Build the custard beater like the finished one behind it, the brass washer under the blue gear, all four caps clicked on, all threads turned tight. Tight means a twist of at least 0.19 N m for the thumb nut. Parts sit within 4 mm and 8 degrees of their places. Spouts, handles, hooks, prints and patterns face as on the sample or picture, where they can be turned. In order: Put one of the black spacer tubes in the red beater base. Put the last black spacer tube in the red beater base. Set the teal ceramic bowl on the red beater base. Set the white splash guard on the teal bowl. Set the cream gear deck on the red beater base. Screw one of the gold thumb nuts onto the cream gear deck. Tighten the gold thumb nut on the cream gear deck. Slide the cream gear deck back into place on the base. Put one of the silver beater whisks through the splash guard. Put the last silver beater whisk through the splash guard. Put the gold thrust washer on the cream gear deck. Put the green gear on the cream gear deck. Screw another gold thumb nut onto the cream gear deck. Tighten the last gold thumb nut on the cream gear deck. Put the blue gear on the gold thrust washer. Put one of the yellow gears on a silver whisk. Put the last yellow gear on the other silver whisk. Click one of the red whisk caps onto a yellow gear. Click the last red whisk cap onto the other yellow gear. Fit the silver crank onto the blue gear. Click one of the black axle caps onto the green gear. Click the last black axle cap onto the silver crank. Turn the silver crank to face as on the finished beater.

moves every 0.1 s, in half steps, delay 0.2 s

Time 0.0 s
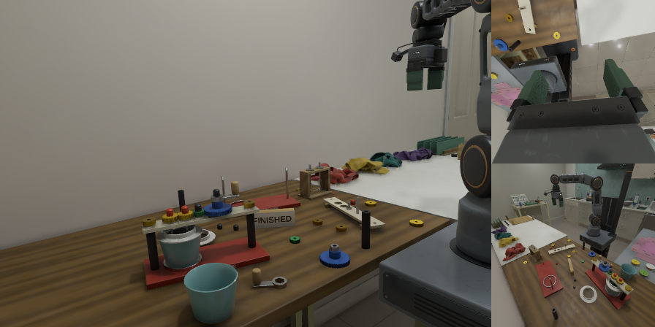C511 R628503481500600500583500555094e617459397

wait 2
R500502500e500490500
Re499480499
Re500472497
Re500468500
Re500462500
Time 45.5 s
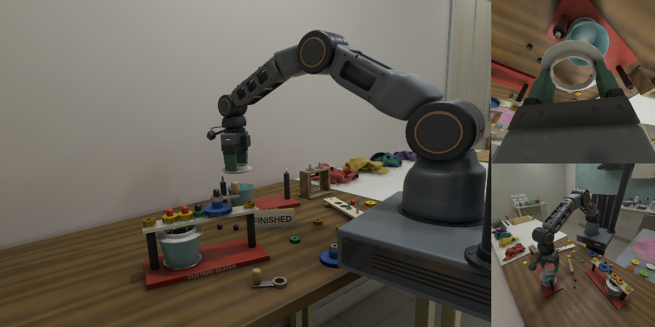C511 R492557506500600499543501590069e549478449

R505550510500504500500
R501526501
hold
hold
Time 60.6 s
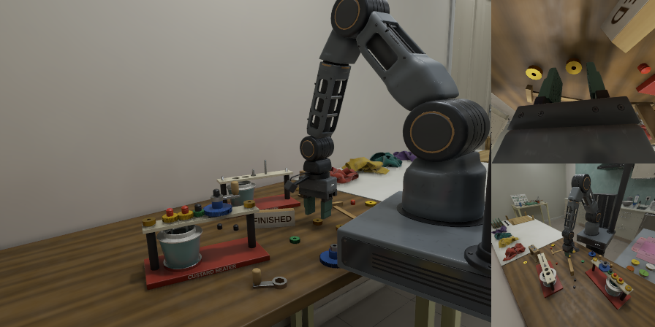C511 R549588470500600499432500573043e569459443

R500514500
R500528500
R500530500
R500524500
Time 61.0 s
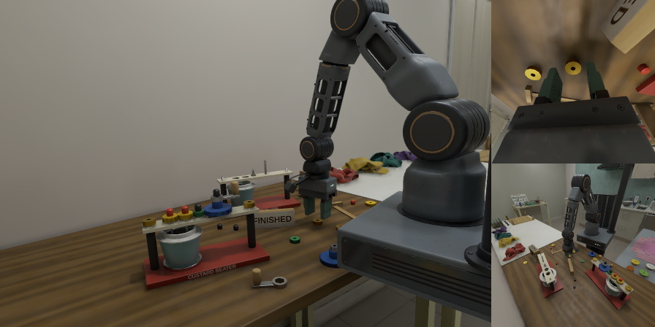C511 R549588470500600500432500573043e568460444

R500514500
hold
hold
R500498500500500500474
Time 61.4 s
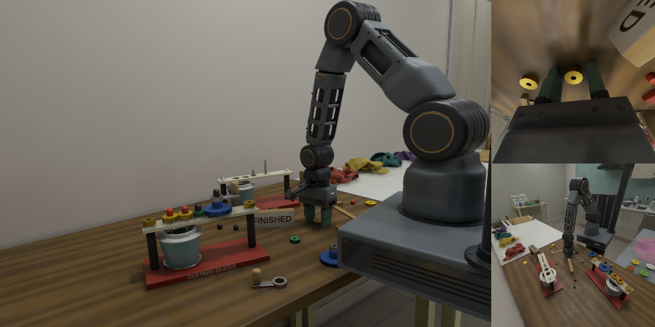C511 R549594470500600499432500573043e566463447

hold
hold
hold
hold
hold
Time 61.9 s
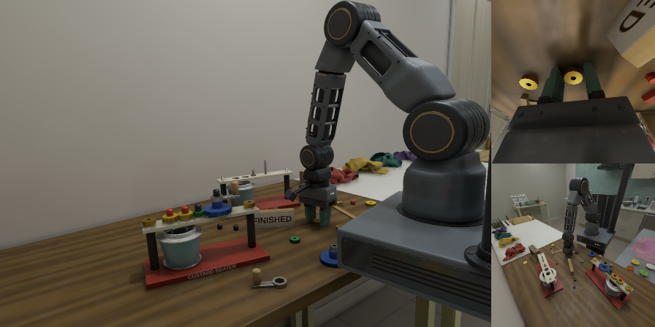C511 R549593470500600499432500573032e566463447

hold
hold
R497476503500492500500
R492450506500484500500
R476432511500474500500
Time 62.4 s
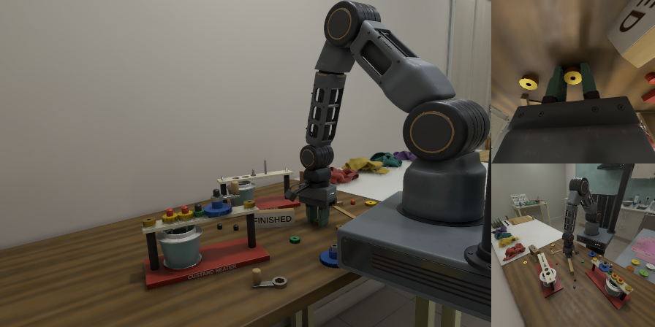C511 R549593470500600499432500573027e566463447

R461428519500466500500
R448430528500462500500
R441438533500462500500
R434444535500460500500
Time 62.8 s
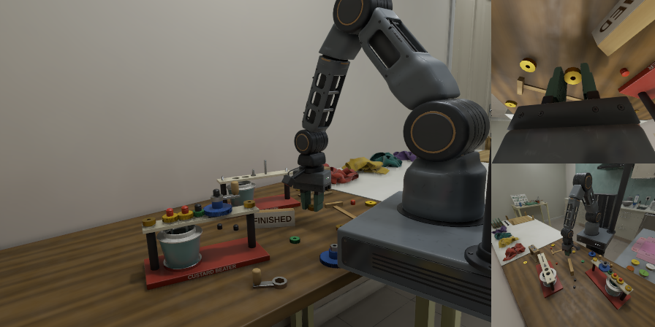C511 R544581472500600500420500560027e569457440

R431450535500460500500
R428456538500462500500
R427458539500462500500
R426462541501462501500
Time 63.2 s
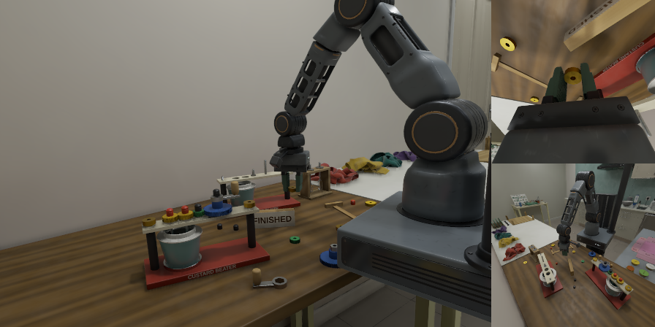C511 R531569479500600500406501534027e568456436

R424464539501462501500
R424468539500462500500
R423470541500460500500
R421474542500460500500
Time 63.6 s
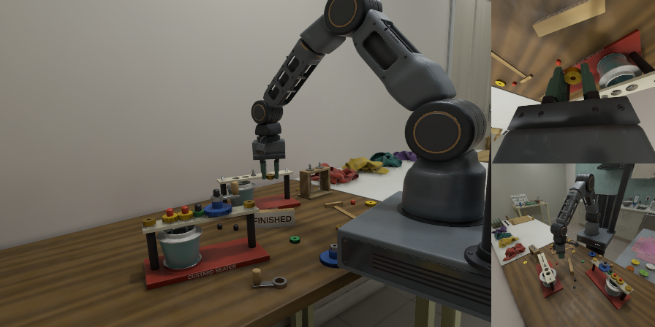C511 R515561487500600500400500507027e562460439

R421478542499462501500
R419482542500462503500
R419488542501462501500
R421500542501462501500
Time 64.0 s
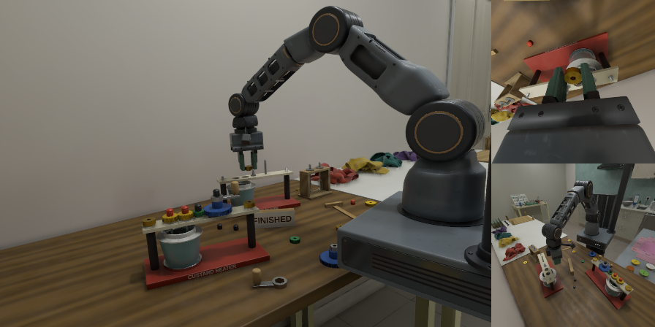C511 R498555496501600499402501478027e554469444

R427514539500464500500
R452528527501472501500
R475536513501482501500
R493522505
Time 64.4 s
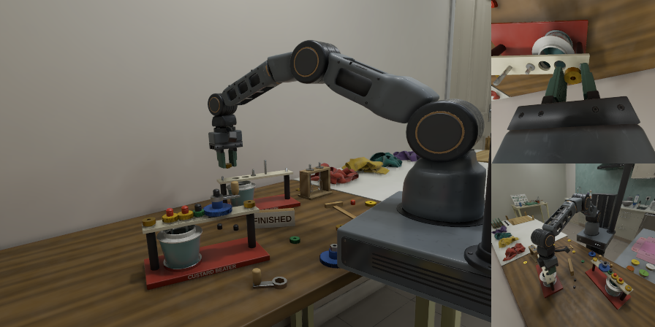C511 R482555504501600499412501452027e544485450

hold
hold
hold
hold
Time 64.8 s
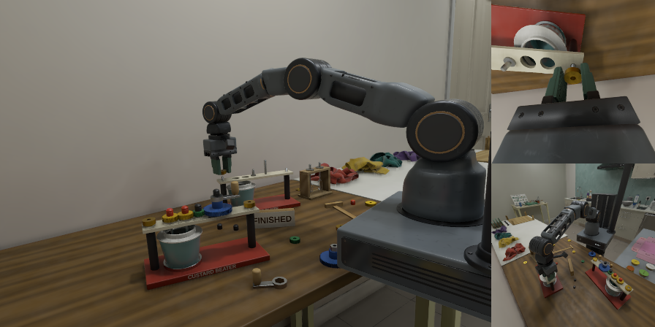C511 R479560506501600500416500445027e541492452

R500500500
R500504500
R500508500
R499512501
R500512500
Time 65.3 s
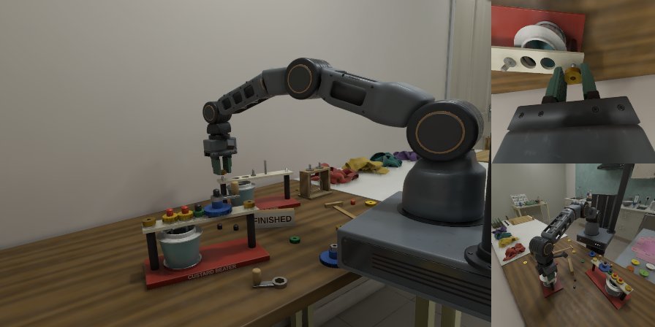C511 R479561506500600500416500445027e541492452

R500512500
R500510500
hold
hold
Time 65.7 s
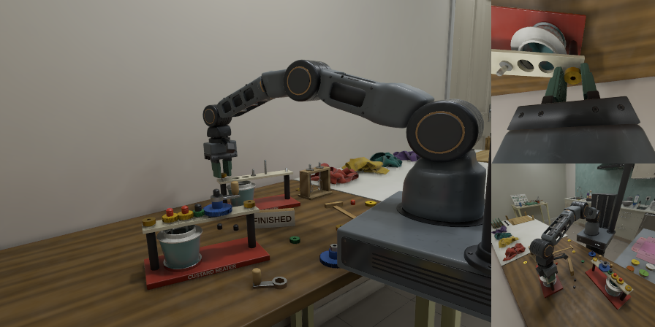C511 R479563506500600500416500445027e541493452

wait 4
R501496501
hold
hold
R501498501
R500500500500508500500
R500502500500546500500
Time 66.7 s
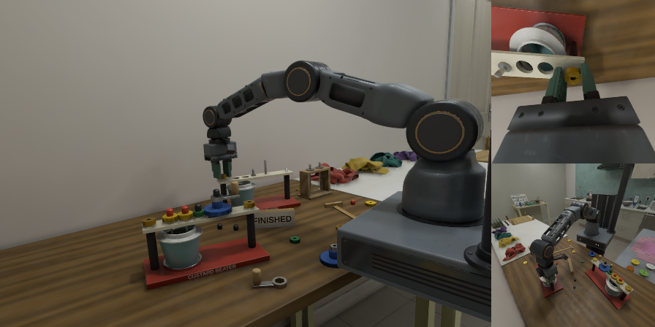C511 R479564506501600500416500445027e541493452

R500502500500586500500
R500500500500610500500
R500500500500614500500
R500500500501614501500
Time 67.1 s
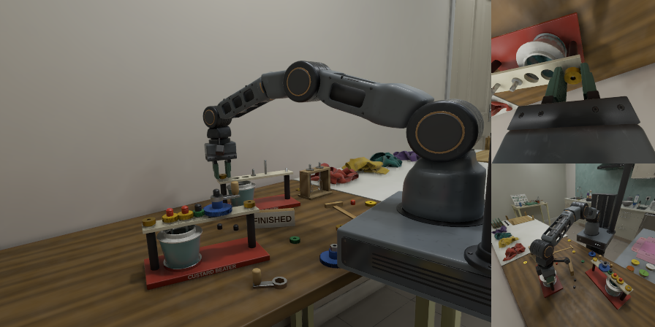C511 R479564506501600500401501484027e541493452

R500500500501614501500
R500500500501614501500
R500500500501614501500
R500500500501614501500
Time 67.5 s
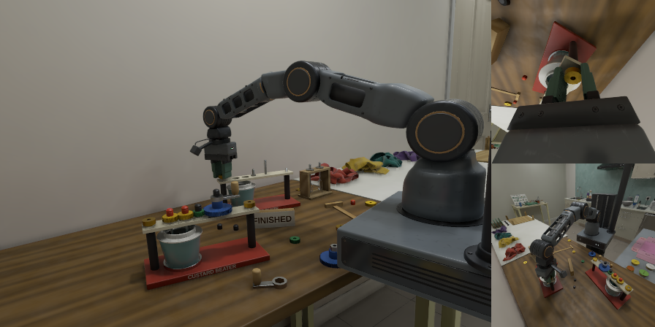C511 R479564506500600500422501562027e541493452

R501500501501614501500
R501500501501614501500
R501500501500614500500
R500500500500614500500
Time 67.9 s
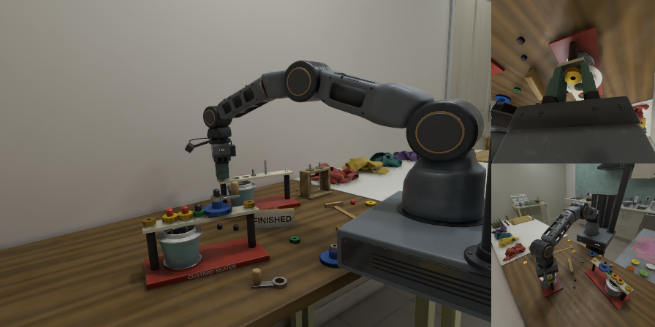C511 R479564506500600500493500600027e541493452

R500500500500614500500
R500500500500616500500
R500500500500614500500
R500500500500614500500
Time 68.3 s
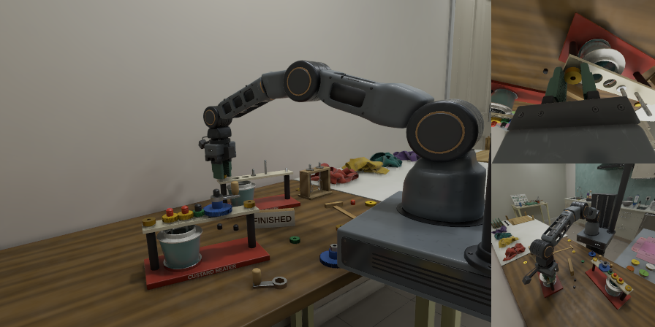C511 R479564506500600500568500573027e541493452

R501500501500614500500
R501500501500616500500
R501500501500616500500
R501500501500614500500
